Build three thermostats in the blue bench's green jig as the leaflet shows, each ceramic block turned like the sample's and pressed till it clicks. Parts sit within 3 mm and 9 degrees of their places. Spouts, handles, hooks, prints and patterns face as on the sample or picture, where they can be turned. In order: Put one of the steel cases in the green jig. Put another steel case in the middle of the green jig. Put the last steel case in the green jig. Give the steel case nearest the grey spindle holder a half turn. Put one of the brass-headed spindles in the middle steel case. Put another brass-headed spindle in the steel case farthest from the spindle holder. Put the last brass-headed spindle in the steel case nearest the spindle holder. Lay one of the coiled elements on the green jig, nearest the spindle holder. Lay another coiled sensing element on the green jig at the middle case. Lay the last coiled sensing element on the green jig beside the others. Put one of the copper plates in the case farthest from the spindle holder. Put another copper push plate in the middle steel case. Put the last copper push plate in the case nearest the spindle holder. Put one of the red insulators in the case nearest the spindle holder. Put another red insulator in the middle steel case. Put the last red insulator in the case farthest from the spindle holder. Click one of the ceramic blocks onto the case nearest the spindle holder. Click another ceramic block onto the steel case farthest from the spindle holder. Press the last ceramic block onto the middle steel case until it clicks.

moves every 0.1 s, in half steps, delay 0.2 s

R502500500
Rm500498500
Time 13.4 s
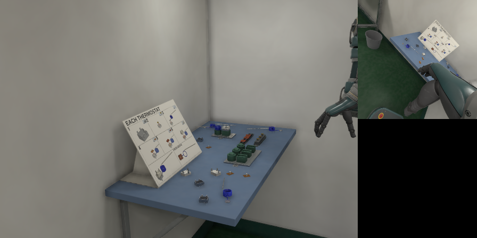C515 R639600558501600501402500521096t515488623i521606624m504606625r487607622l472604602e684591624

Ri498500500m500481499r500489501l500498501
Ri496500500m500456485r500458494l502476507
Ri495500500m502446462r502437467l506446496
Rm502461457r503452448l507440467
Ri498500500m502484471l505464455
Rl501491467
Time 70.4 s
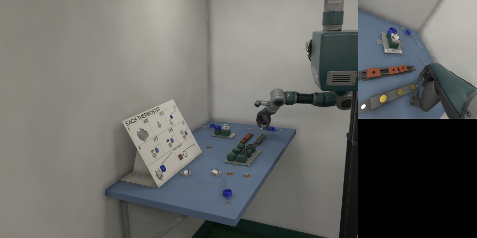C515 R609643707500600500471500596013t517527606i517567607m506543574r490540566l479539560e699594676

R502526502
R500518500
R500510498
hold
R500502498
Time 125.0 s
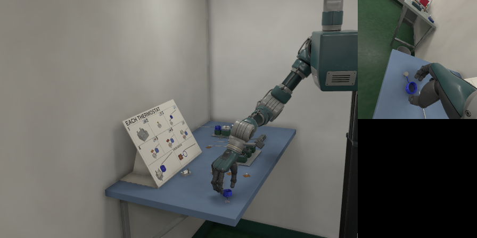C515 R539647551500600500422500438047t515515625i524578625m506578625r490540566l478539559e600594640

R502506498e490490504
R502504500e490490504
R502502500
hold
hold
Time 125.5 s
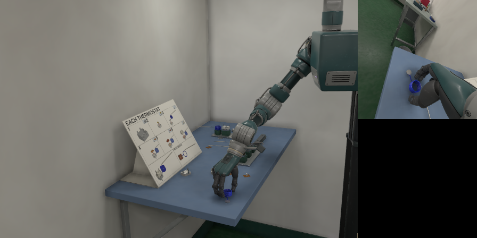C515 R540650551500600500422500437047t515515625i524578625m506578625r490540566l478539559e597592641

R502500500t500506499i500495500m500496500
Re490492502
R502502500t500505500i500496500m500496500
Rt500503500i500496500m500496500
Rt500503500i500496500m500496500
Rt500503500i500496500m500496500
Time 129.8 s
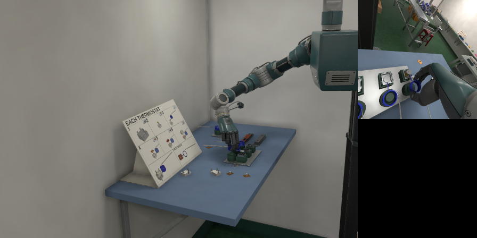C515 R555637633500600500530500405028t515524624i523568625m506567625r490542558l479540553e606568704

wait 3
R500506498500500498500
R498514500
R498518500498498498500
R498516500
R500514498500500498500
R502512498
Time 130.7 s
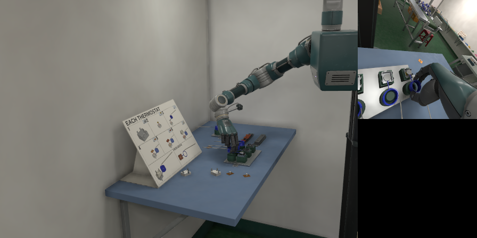C515 R554639633501600499531499405028t515524624i523568625m506567625r490542558l479540553e606569703

R502508498e496498500
R502506500
hold
hold
hold
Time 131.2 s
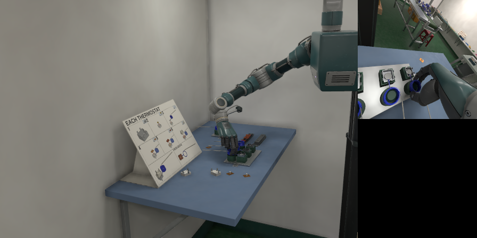C515 R554642633502600499530499405028t515525624i523568625m506567625r490542558l479540553e605569702

R502498498t501505499m500498499
R502496498t500502500i500499500m500499500
Rt500499500i500501500m500501500
R500496498t500499500i500501500
R502490498t500498500i500502500m500502500
R502480498t500498500i500503500m500503500
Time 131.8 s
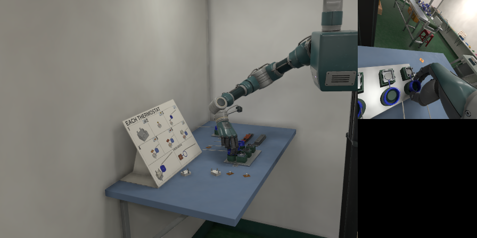C515 R554642633502600499530499405030t515523625i524569626m506568625r490542558l479540553e605569702

R502466498t500495500i500506500m500507500r500500501l500500501
R502458498t500495500i500506500m500507500r500499504l500500502
R502464496r500499505
R502478496r500499504l500500502
R500490498r500499503
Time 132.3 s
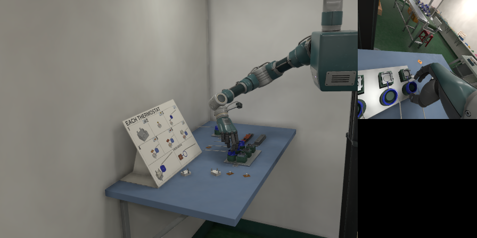C515 R554636633502600499530499405041t515519625i524575626m506575625r490542560l478540554e605567704

R500494498r500500502l500500502
Rr500500502
Rl500500502
R502500498
Rl501499502
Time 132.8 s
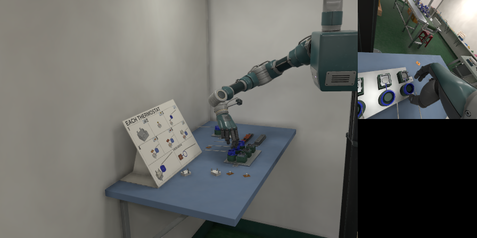C515 R554633633502600499530499405044t515517625i524577626m506577625r490541566l478540558e605566705

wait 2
Rt500499500i500501500m500499500
Rt499493501i498509501m499490495
Rt499483501i495519501m499475479
Rt500477499i494521499m500470460
Rt501479498i494518497m500482463
Rm500493474
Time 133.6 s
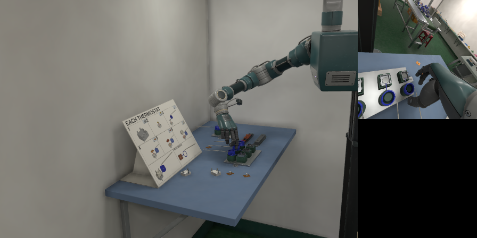C515 R554633633502600499530499405054t514505626i520592627m505556610r490541566l479539559e605566705

Rm501499490
Rm501499494
hold
hold
R500496488500510500500t500509501i500491501
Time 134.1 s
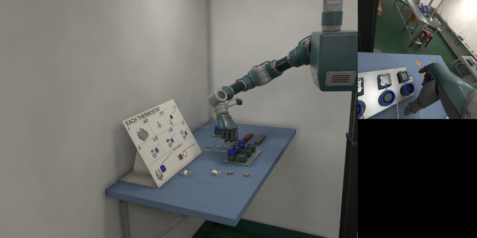C515 R554633633502600499530499405071t515488623i515605624m506544575r490541566l479539559e605566705

R498494476500524502500t500514501i500489501
R497494462500538502500t499514501i499487501
R495496452500550500500t499512500i499487500
R495500442500560500500t500513500i500487500e506502502
R493502438500568500500t500512500i500488500
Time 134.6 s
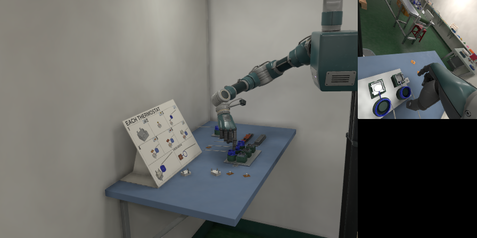C515 R553632627501600500507499400046t515505625i515589625m507543574r490541566l479539559e607567705

R493504434500570502500t500511500i500488500
R493508432500570500500t500509500i500488500
R493512432500570500500t500509500i500488500
R491516434500570500500t500509500i501488500
R491522440500566502500t500510500
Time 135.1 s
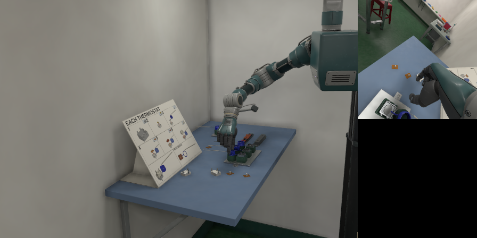C515 R551634611501600500450501413019t515522625i515569625m507543574r490541566l479539559e606572701

R491526446500560502500t500510500i500495500
R493532460500546502500t500502499i500496499
R495532472502532500500t501505498i501492498m500500497r500500498l500500498
R498528486502518500500t500501500i500499500m499500500r499500500l500500501
R500518492t500505499i500498499m499500500r500500499l500500499
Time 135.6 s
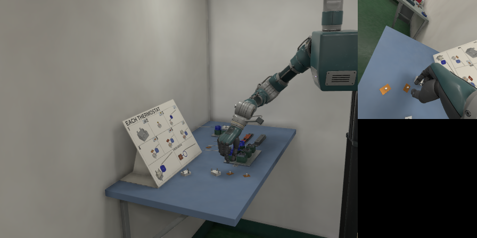C515 R549640600500600499419500442004t515532624i516559625m507543574r490541566l479539559e609585690

R502510498t500505499i500498499m500500498r500500497l500500498
R502504498t500500501i500502501m500500501r500500501l500500501
Rt500499501i500502501r500500502l500500501
Rt500503499i500497499m500500499r500500499l500500499
Rt500499500i499502500m500500501r500500501l500500501
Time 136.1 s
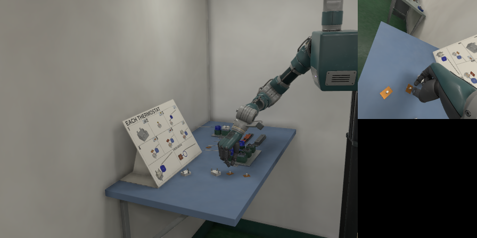C515 R548643599500600500416500446000t515536624i516557625m506543573r490540565l479539559e610589686

hold
hold
Ri500501501
Re522522488
Re542544473
R502500496e555556461
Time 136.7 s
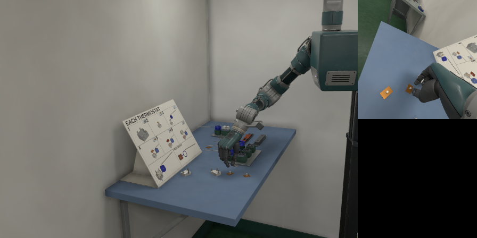C515 R548643599500600500416500446001t515535624i516559625m506543575r490540566l478539560e610589686

R500498498502502502500e555554455
Re557550449
Re557548445
Re555544439
R500500498500500502500e555540433
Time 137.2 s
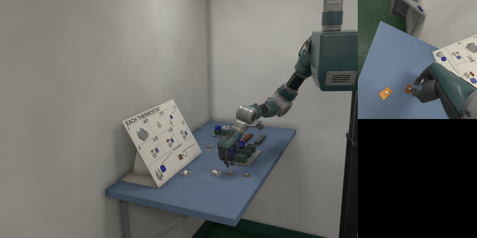C515 R548643599500600500415500447001t515535624i516559626m506543575r490540566l478539560e622601676

R500500500e547530435
Re527516459
hold
hold
hold
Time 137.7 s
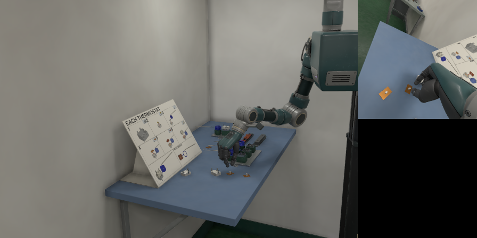C515 R549643599500600499415500447001t515535624i516559626m506543575r490540566l478539560e634609662

hold
R502512496e492496512
R502528496502498500500e488492522
R502536498e490494518
R500530498
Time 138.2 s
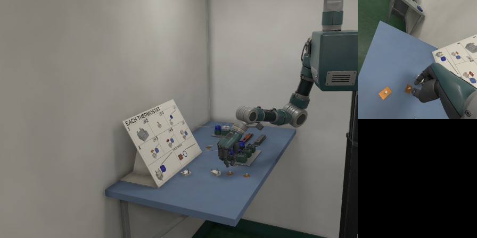C515 R548644599500600500415500447001t515535624i516559626m506543575r490540566l478539560e634609663

R502522496
R502516496
R502510498
R502506498
hold
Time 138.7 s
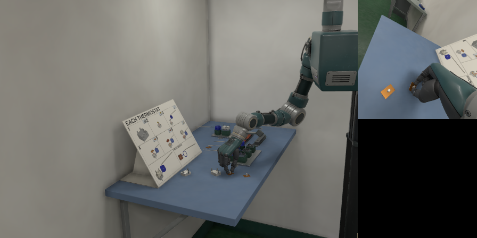C515 R549651599500600500416500446001t515535624i516559626m506543575r490540566l478539560e633609665

Rt500501500
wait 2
R502500498i500499500
R502498498t501505498i501494498m500500499r500500499l501500499
Rt501508498i501492497m500500497r500500497l501500497
R502496498
R502496498t500505499m500500497r500500497l500500497
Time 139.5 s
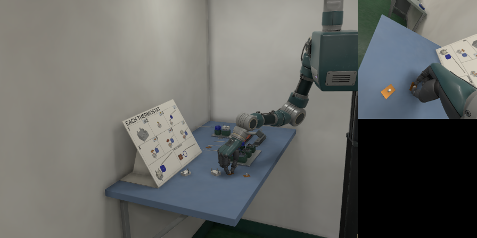C515 R548651599500600500416500446001t515534624i516558625m506543574r490540566l479539559e633609664

R502490500m500500497r500500497
R504472506498506500500m500500497r500500497l500500498
R510454514496514500500m500500497r500500497l501501498
R523446530492532502500m500500497l501501498
R533448547488550502500
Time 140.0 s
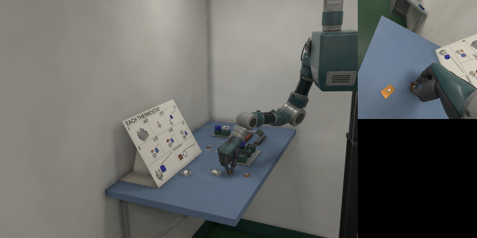C515 R549649599500600500415500447000t515537624i516554624m506544569r490540561l479539555e633609665

R541458559486562504500m500500497r500501498l500501498
R543468565484568506500
R543480565486570508500
R543486565486568510500t501505498i500497499m500501499r499501499e601502466
R541492559490562510500e582496484
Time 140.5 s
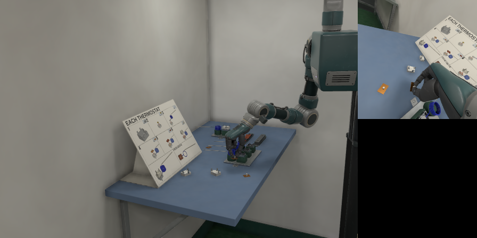C515 R556637611495599490401494487000t515537624i516554624m506544565r491541558l479541552e650611663

R535496551490556510500e566492491
R527502540494546508500e552492487
R521506528496534506500e536494491
R512508514498518504500
R506508506500508502500
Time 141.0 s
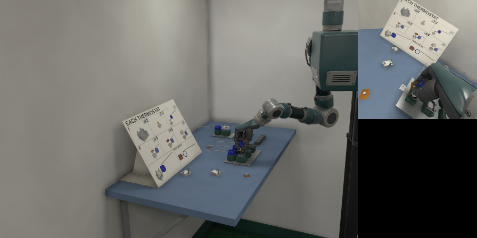C515 R565635625481597487409487538000t515538623i516555624m506545564r490542557l479541552e670611659

R502506500
R500504498
hold
hold
hold
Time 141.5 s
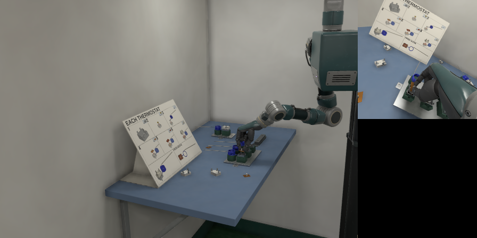C515 R566637628478597488413486546000t515538623i516555624m506545564r490542557l479541552e673610658

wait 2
R502500498498516498500e488502500
R502502498494530494500e474506498
R500508498494534494500e468508499
R500514498494530494500e472506499
R502516500496522496500e480502500
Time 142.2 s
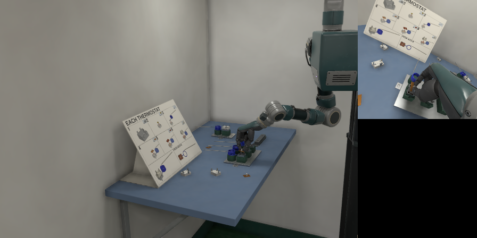C515 R567637628479597489417488555000t515538623i516555624m506545564r490542557l479541552e671611658

R502514500498516496500e486500502
R502510500e492500502
Re498500502
R504504498500500500500
R504502500500500498500
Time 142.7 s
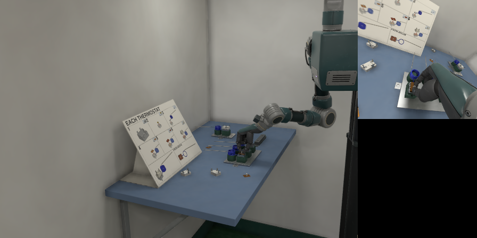C515 R567640628480597490428493569000t515538623i516555624m506545564r490542557l479541552e666611658

R500504500498500486500e474502512
R492504500498498474500e442504519
R490504496505498472500e424504517
R492502494516500476500e428502509
R498500492516500486500e452500505
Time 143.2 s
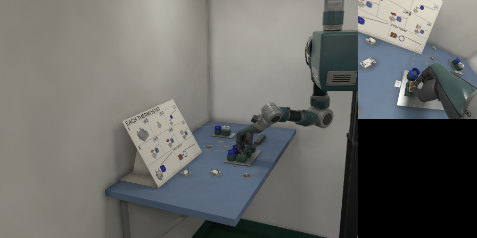C515 R567641628488599488427500569000t515538623i516555624m506545564r490542557l479541552e661612660

hold
R504500498t502504499r500501500
hold
hold
Rt500502500i500498500
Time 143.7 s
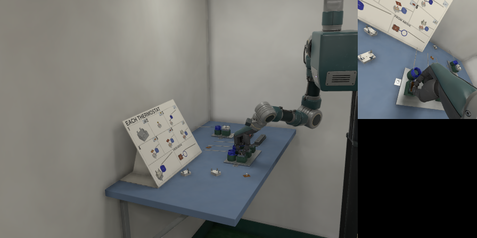C515 R566642628499600496427502568000t515538623i516555624m506545564r490542557l479541552e651612661

R500498498t499500500i500501500r500499500
Rt500499500
R502496498t500498500i500502500
R502490498
R502484494
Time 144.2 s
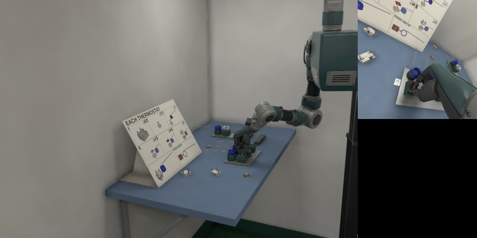C515 R566641628499600496427502568000t515537624i516556624m506545564r490542558l479541552e651612661

R500478478502486500500t500498500i499503500m500498503r500500502l500499502
R499474456502470500500t500497500i499504500m500500504r500498503l501497503
R499478432504450500500i499504501m500501505r500499506l500499505
R498488414504436500500t500498501m500500504l500500504e470494517
R498498404504428500500r500501503l500500502e464492521
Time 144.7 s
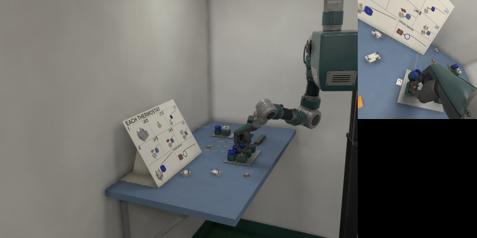C515 R566637624500600497421502561002t515534624i516559624m506544567r490541559l479540554e649612661

R498506402502426500500m500500502r500500502l500500502
R498514408502430500500m500500502r500500502
R498520418502436502500m500500502
R501526436500450502500m500500502l501500501
R501528454500464500500
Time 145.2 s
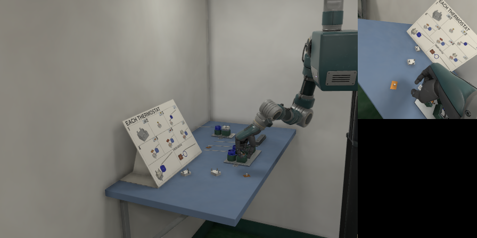C515 R565637602501600500400501507006t515532625i515562626m506544572r490540565l478539559e641610664

R502524474500480500500m500500501
R500516486
R502510494
R502506498498500500500
hold
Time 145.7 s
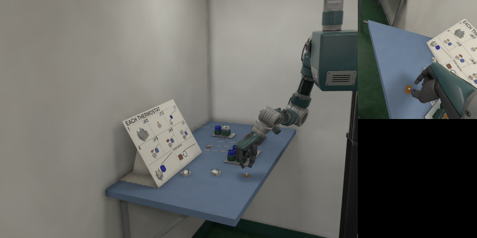C515 R565642592500600501402500480006t515532625i515562626m507544574r490540566l479539559e637609664

hold
hold
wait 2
Re504504494
R500498496e524510478
Re539514461
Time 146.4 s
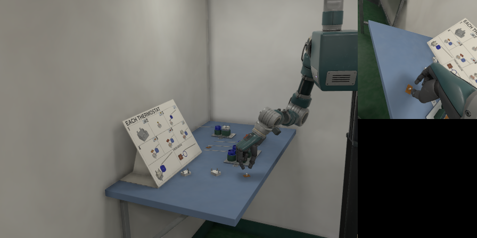C515 R565643592500600500402500480006t515532625i515562626m507544574r490540566l479539559e637609665

Re547514455
R502502500
hold
hold
hold
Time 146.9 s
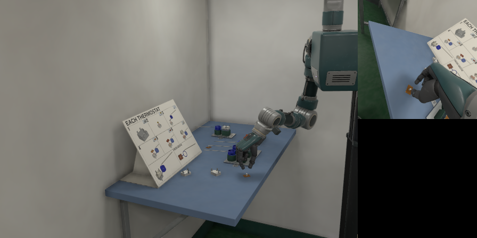C515 R565643591500600500402500480006t515532625i515562626m507544574r490540566l479539559e645612657

hold
R502514498t500503500i500498500
R502526500502498502500t501505499i501496499
R502534500t501508498i501492498m500500497r500500497l500500498
R502530500500498500500t500501500i500499500m500500501r500500501l500499500
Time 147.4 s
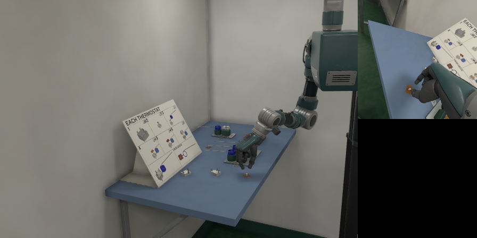C515 R565644592500600500402500480005t515533625i515561626m507544574r490540566l479539559e645612658

R502524500500498500500t499498501r500500501l500500501
R502516500m500500502l500500501
R502510498
hold
hold
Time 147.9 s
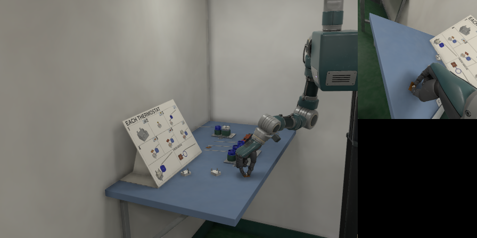C515 R565651592500600501402500478001t515535625i516559625m507544575r490540566l479539560e646612659

R500502498t501503499i500498499
R500498498t501507498i501494498m500500498r500500498l500500499
Rt501509498i501493498m500500497r500500497l501500497
Rm500500497r500500497
R502496498m500500497r500500497l501500497
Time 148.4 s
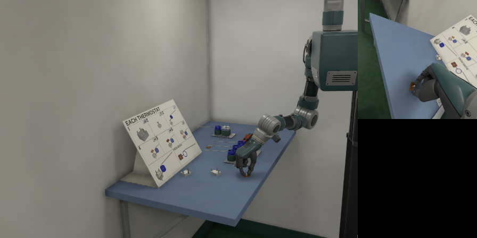C515 R565651592500600501402500478001t515535624i516559625m507544574r490540566l479539559e646612659

R502490498t500501499i500498499m500500497r500500497
R504472506498504500500i500499500m500500497l500501498
R506456520498510502500t500501500m500500497r500501498
R513446550494520504500m500500499
R519448578490532506500r500501500
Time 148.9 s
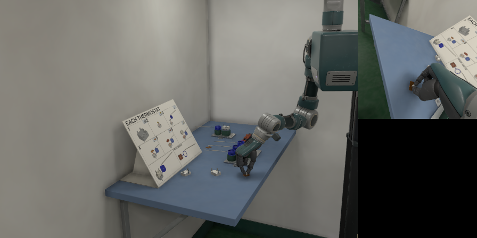C515 R565648593500600500402500479000t515540623i516555624m507544569r490540561l479539555e646612659

R524456602486540506500i500498499
R526466612486546508500
R526476618488548510500t501503499
R526484616488548512500t500503499i500498500m500500499r499500499e585476540
R524492606490544512500t500504499i500497500l500501499e579474537
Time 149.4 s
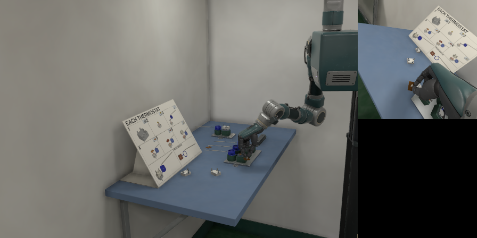C515 R569637613494599492400494507000t515540624i516554624m507544568r491541560l479540554e660610667

R517498580494534510500t500502501i500500501m499499507r500499506l500499505
R509500540498518506500i500498501
Rm500500505
Rt500502499i500498499
R500500498500500500500t501507498i501494498m500500499r500500499
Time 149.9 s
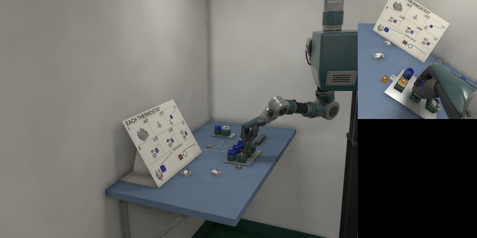C515 R574635636482598488409488539000t515541625i516555626m506543573r490540565l479539558e676605673

R494498488502502498500t501505498i501496498m500500499
R485496472504502494500t500499499i500501499r499500500
R469500449508504488500t500494500i499505500m500500501r500500501
R457506431510506484500t500493500i499505500
R450514417512506482500e399528426
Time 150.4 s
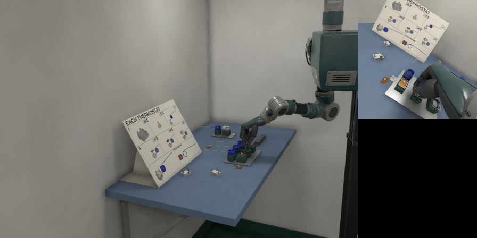C515 R572635633483598490409489540000t515542624i517554625m506543573r490540565l479539559e674607670

R452522417512504482500e387516452
R463528437510504484500e402504480
R475532456506504488500e436500485
R488528476e470498491
R496520488
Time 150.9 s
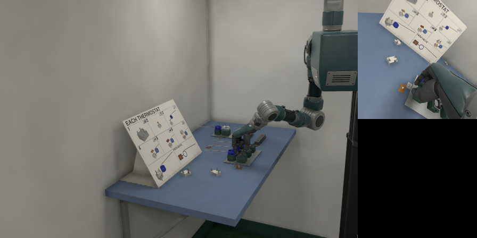C515 R562638616497600499409498542001t515535624i516558625m506543574r490540566l479539559e650613656

R500510496
R502506496500500500500
hold
hold
hold
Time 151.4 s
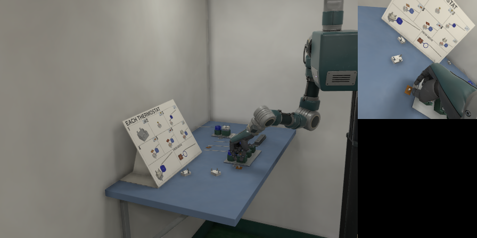C515 R560643613500600500410500543001t515535624i516558625m506543575r490540566l479539559e646612654

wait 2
R502512496510500496500
R500524492518500490500
R500532490522500488500
R500528492518498492500
R502522496510498496500
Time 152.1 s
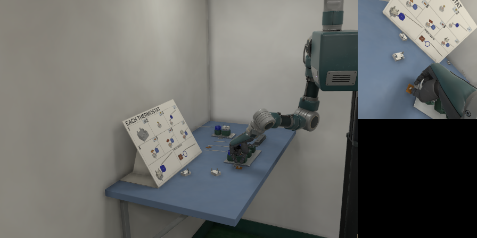C515 R560646612504600507410501543001t515535624i516558625m506543575r490540566l479539559e645613652

R502514500504500498500
R502508500
R502504500
hold
hold
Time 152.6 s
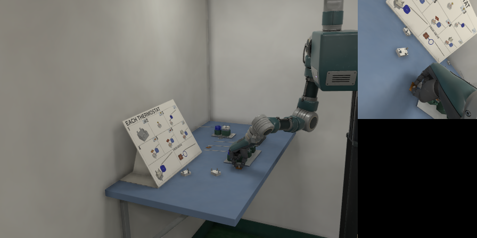C515 R560650612508599514410501543001t515535624i516559625m506543575r490540566l479539559e642612650

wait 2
R502500498t500502500
Rt501506499i501495499m500500498r500500498l500500499
Rt501508498i501494498m500500497r500500497l501500497
Rt501507498m500500497
Rm500500497r500500497l501500497
Rt501506498i501494498m500500497r500500497
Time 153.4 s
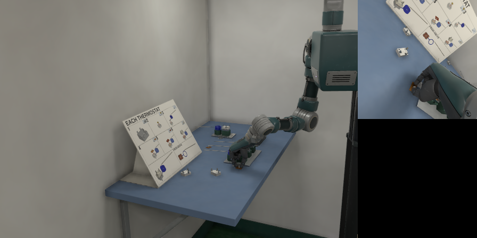C515 R560650612508599514410501543000t515536624i516559625m506544573r490540564l479539558e642612650

R502496498m500500497r500500497l500500498
R502486500
R504468504500500502500t500505499i501495499m500500497r500501498l500501498
R508450512498500504500t500503499i501496499l500501499
R519438534492500510500i500496499m500500499r499502500l500501500
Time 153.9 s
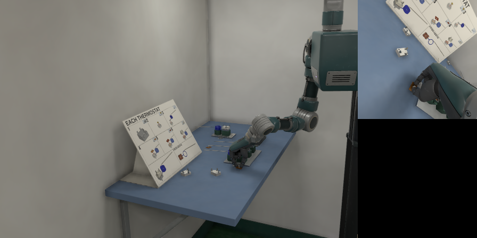C515 R560649612508599514410501543000t516537624i516558625m506544568r491540560l479539554e643612650

R531434557484502516500r499501501e547498565
R544446583478502522500m500500501l500500501e578490595
R550462595476504526500e600476610
R543480579482502522500t499500501i500499501m500500508r500499506l500499505
R523492540490502512500m500500507
